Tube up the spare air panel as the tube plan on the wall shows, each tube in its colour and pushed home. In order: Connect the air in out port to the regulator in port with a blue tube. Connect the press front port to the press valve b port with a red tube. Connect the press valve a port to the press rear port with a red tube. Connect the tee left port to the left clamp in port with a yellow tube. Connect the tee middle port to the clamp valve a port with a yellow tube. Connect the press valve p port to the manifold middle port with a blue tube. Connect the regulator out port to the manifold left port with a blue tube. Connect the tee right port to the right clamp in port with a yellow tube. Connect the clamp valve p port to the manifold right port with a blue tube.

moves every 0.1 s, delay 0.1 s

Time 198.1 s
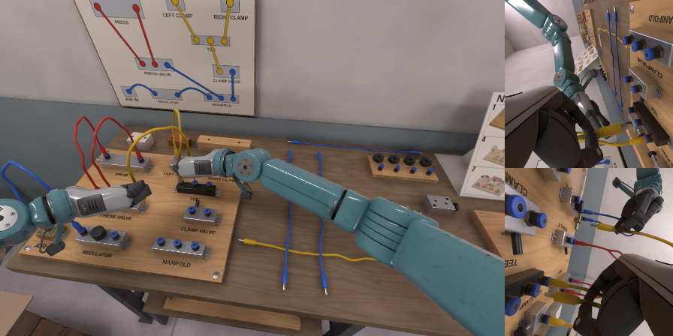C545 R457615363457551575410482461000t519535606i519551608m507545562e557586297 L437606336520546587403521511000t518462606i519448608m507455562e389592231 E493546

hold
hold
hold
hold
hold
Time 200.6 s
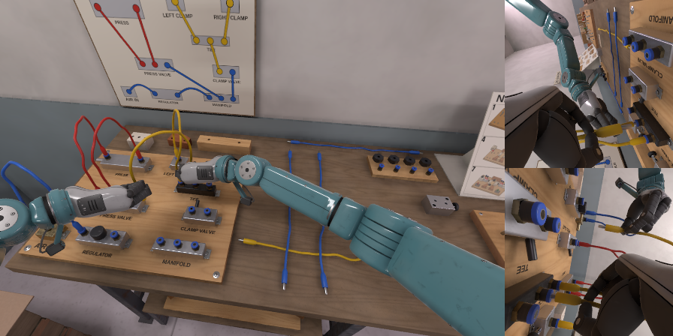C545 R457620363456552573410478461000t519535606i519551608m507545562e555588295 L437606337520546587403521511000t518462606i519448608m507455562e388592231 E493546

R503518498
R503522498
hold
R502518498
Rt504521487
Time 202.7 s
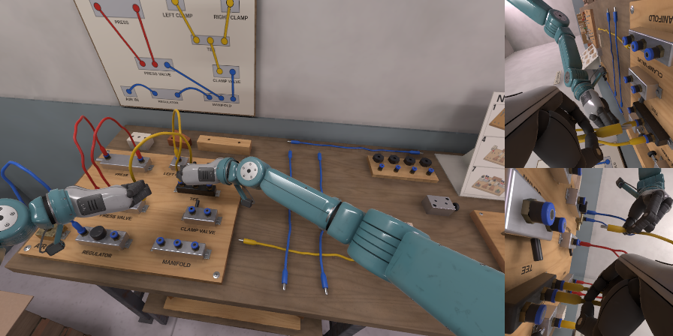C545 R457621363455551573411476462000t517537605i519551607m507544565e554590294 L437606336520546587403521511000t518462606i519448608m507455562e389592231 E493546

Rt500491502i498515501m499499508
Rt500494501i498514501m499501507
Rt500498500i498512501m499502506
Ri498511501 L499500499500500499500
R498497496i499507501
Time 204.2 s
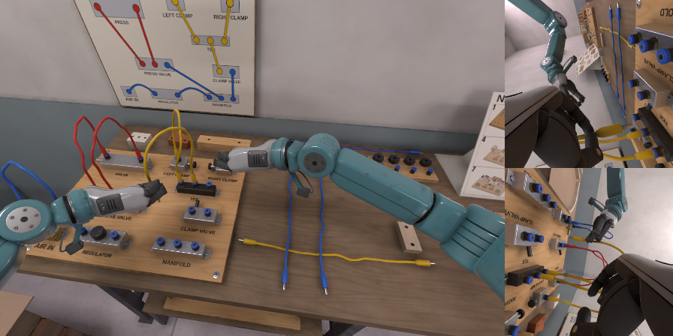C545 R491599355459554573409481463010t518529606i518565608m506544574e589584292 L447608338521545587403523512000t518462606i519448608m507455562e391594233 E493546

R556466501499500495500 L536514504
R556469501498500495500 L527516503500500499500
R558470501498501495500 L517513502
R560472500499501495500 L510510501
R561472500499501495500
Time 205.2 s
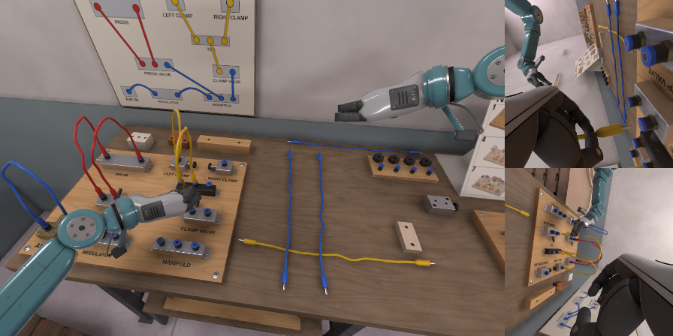C545 R552569356471563572406496466010t518529606i518565608m506544574e625557276 L462615340522544587404525512000t518462606i519448608m507455562e401601237 E493546

R532486500
R519492501
R508497501500500499500
hold
hold
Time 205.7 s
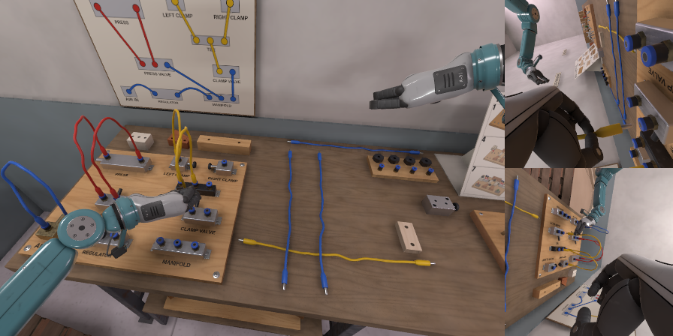C545 R564563356474564572406499466010t518529606i518565608m506544574e628553272 L462615340522544587404525512000t518462606i519448608m507455562e401601237 E493546

hold
hold
hold
R499501500
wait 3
L500502500
L499505500
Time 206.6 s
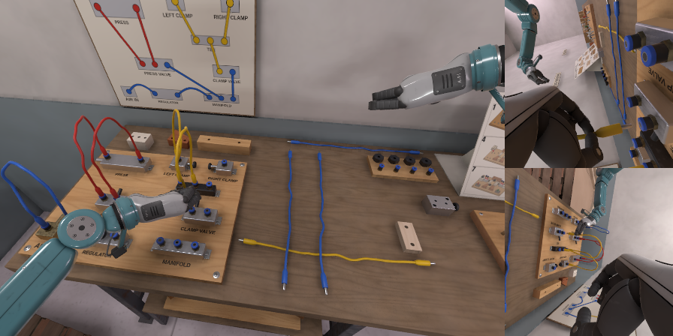C545 R564564356474564572406499466010t518529606i518565608m506544574e628553272 L462615340522544587404524512000t518462606i519448608m507455562e401601237 E493546

L499507500
L499507500
L499507500
L500505500
hold
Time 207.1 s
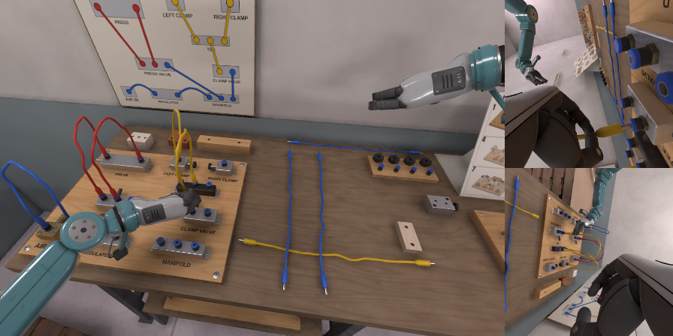C545 R564564356474564572406499466010t518529606i518565608m506544574e628553272 L462618340522544587404525512000t518462606i519448608m507455562e402602236 E493546

hold
L500505500501499501500
L500508500t503479485i505520483
L501508499t503477483i505522481
L501508499
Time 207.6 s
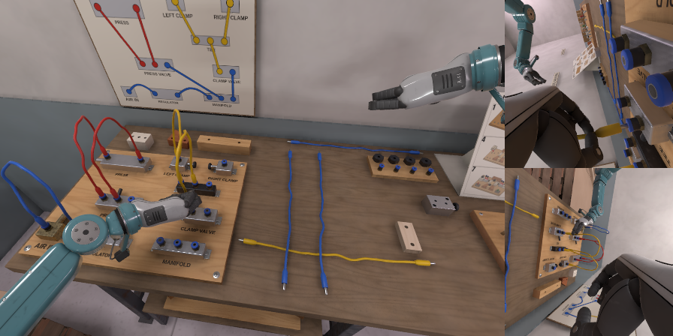C545 R564564356474564572406499466010t518529606i518565608m506544574e628553272 L462619340521542588404524511000t518462606i519448608m507455562e403603236 E493546

L500511499
L500513499
R500500500 L500518498i505522482
L500521497499501501500
L500521497
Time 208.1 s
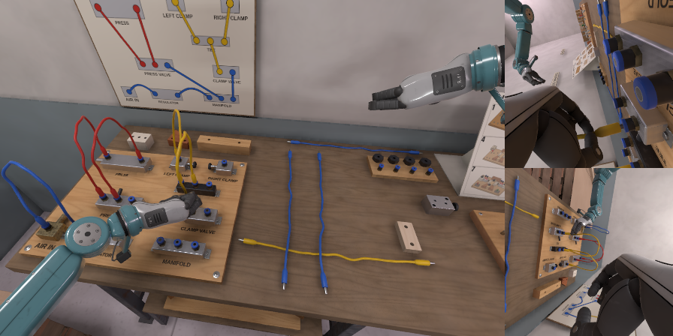C545 R564564356474564572406499466010t518529606i518565608m506544574e628553272 L461621341520541589404524511000t518462606i519448608m507455562e404604236 E493546

hold
hold
hold
L500508499499500500500
L500501500500500500500
L500498500
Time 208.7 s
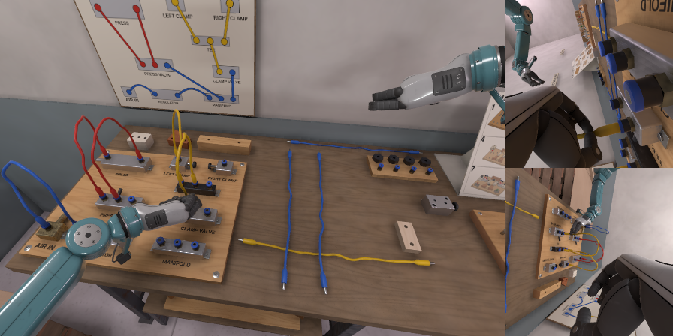C545 R564564356474564572406499466010t518529606i518565608m506544574e628553272 L461622340520542589403523511000t518461606i519448608m507455562e404604236 E493546

L500497500501500500500
hold
Lt503480487i505520485
Lt502481488i504519486
Lt503479485i505521483
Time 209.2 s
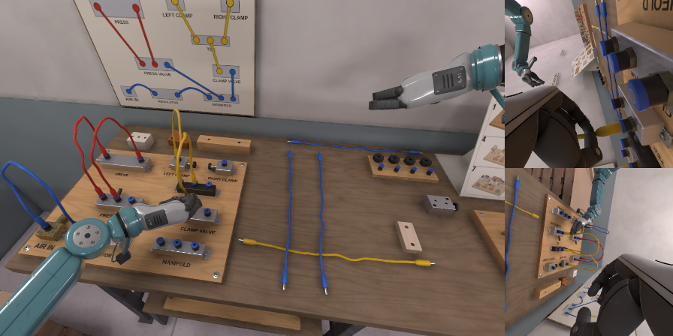C545 R564563356474564572406499466010t518529606i518565608m506544574e628553272 L462621340520541589403523512000t518462606i519448608m507455562e404603235 E493546

Lt504477483i506523481
Lt503479485i505520483m500500501
Lt501490493i502508492m500501505
Lt500503499i499493498m500500506
Lt500509502i499487500m500501506
Lt500511503i498487501
L500500499t500508501i499491501m499500502
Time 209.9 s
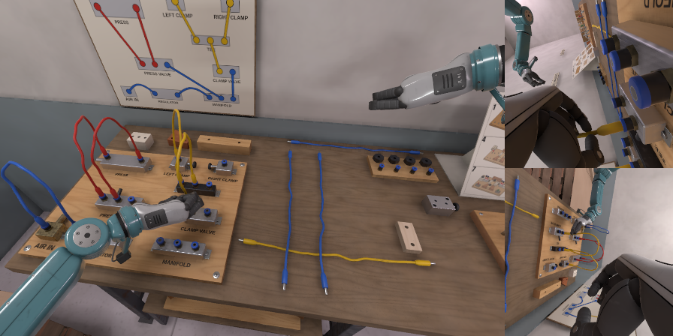C545 R564564356474564572406499466010t518529606i518565608m506544574e628553272 L461620340520541589403523512004t518467607i518439607m507456569e404604235 E493546

Lt500502499i500498500m499500505
Li500501500
L500500496
L499498491
L497490485t500495500i501505500
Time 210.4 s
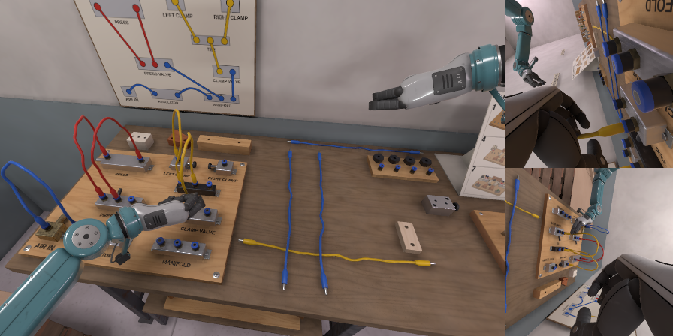C545 R564564356474564572406499466010t518529606i518565608m506544574e628553272 L461620339521541589403523512011t518471606i518435608m506456574e404603234 E493546

L495479480
L492466482499500501500i500505500
L491454487498500503500t500498500i500504500
L488446494497500504500
L484444499496499504500t500498500
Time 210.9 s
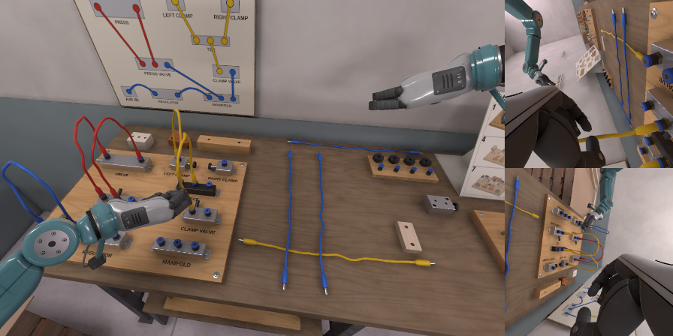C545 R564564356474564572406499466010t518529606i518565608m506544574e628553272 L457601331519544588403520511002t518466607i518441608m506456574e391594231 E493546

L475449501495499505500t500501499i500502499
L465456502494499506500t500495497i501507496m500500498
L456462503494500506500t500499500i500501500m501500500
L448466504494500506500t501496498i501504498m500500499
L444469505494499506500t500501502i499497502m500500501
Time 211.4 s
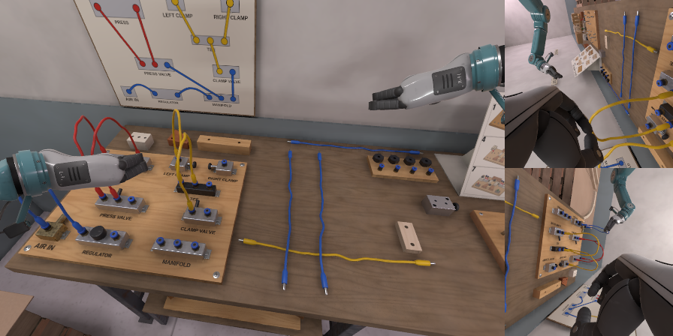C545 R564564356474564572406499466010t518529606i518565608m506544574e628553272 L440580331513553584401511508000t518463605i519445607m506456573e381581236 E493546

L443470505494499506500t500501501
L446471504494499506500
L451474504495499505500
L461480503496499504500i500499500
L473486502498499503500
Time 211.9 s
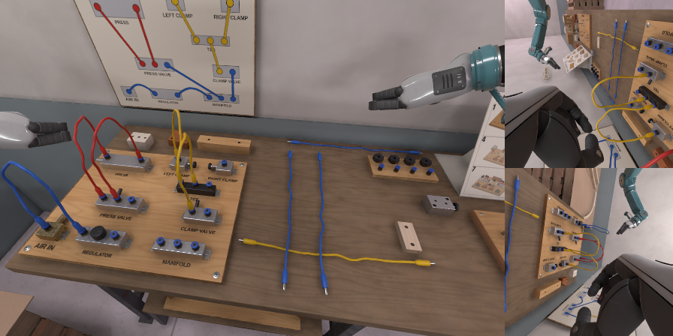C545 R564564356474564572406499466010t518529606i518565608m506544574e628553272 L412566333506562578400502506000t518464606i518443608m506456574e374566237 E493546

L485492501499500502500
L494497501499500501500
hold
hold
L501501500
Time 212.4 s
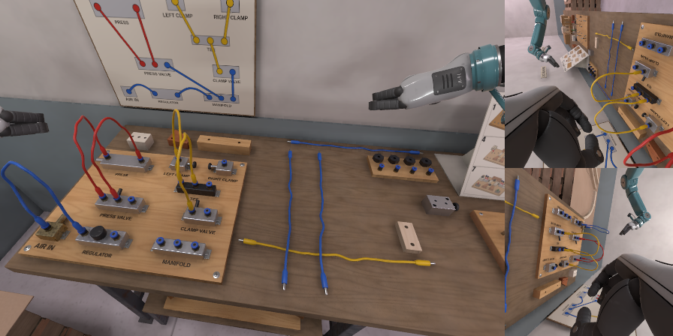C545 R564564356474564572406499466010t518529606i518565608m506544574e628553272 L406563333505564577400500506000t518464606i519442608m506456574e373563239 E493546

hold
hold
R497505497497501499500
R493510493493502499500
R487519488487504499500e499500502
R481527483481505499500e497501505
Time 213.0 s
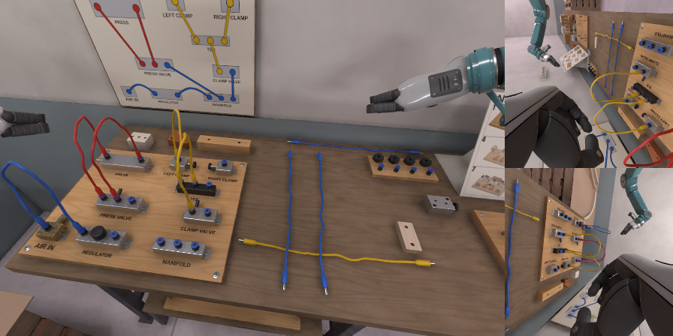C545 R562567354476569568405498468010t518529606i518565608m506544574e628553272 L407563333505564577400500506000t518464606i519442608m506456574e373563239 E493546

R476534478477507498500
R473540475474507497500
R472542474472508497500
R472542474471508498500
R472542474472508498500
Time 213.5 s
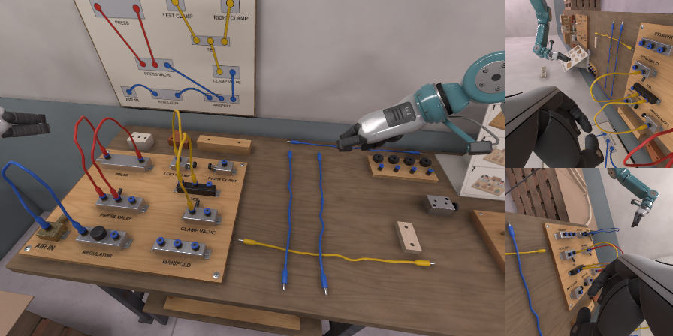C545 R551585342486591538402492481010t518529606i518565608m506544574e624556277 L407564333505564577400500506000t518464606i519442608m506456574e373563239 E493546

R472543475472508498500
R473544475472508497500
R473545475471508497500
R473545475472508498500e479521512
R473546475473508498500e479522510
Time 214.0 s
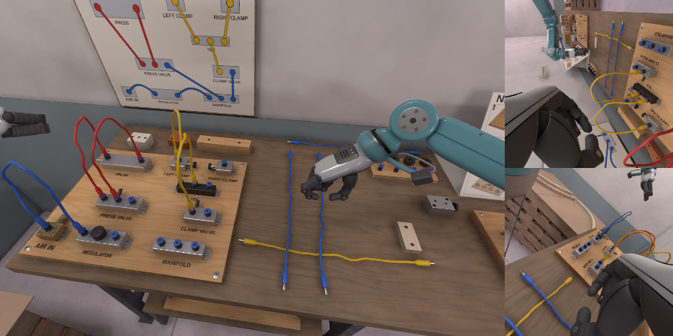C545 R536611325493599484400494502010t518529606i518565608m506544574e612569286 L407564333505564577400500506000t518464606i519442608m506456574e373563239 E493546

R474547475476507498500
R476548477480506498500
R480546480487504499500
R484541483493502500500
R489530487497501500500
